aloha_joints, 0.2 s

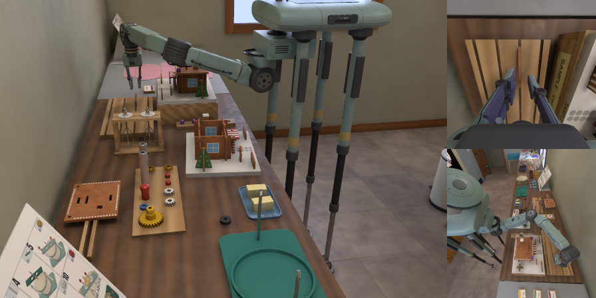R joints -8 111 93 75 69 93 -154, 731 -304 107, -1 1 -100, -100 7 1, 24. Torso joints 600. Base. Camera 745 1558 678, -21 -87 -45, -97 23 1
[-0.139, 1.933, 1.620, 1.317, 1.201, 1.630, -2.682, 0.20, 0.600, 0.000, 0.000, 0.000]

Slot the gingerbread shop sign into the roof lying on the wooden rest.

[-0.139, 1.910, 1.640, 1.334, 1.224, 1.593, -2.691, 0.20, 0.600, 0.000, 0.000, 0.000]
